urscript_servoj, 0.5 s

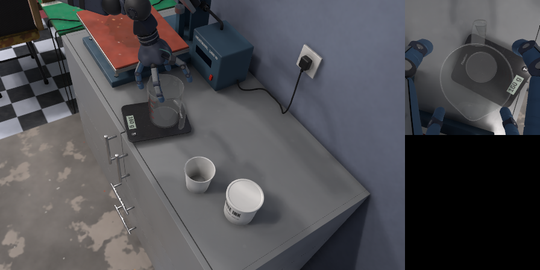R joints -47 -31 125 9 -75 164, 155 135 181, 25 21 -94, -54 -78 -32, 142, tips 0 -79 147, 79 0 147, 0 79 147, -79 0 147. Torso joints 616. Base. Camera 884 -286 955, -49 41 -77, 54 84 10
servoj([-0.8208, -0.5377, 2.1781, 0.1562, -1.3054, 2.8593])
rq_move(13)
set_thumb([0.000, -0.079, 0.147])
set_index([0.079, 0.000, 0.147])
set_middle([0.000, 0.079, 0.147])
set_ring([-0.079, 0.000, 0.147])
set_torso([0.616])
set_base([0.000, 0.000, 0.0000])

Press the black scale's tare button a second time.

servoj([-0.6582, -0.5461, 2.2845, -0.0978, -1.4116, 2.9520])
set_thumb([0.000, -0.080, 0.147])
set_middle([0.000, 0.080, 0.147])
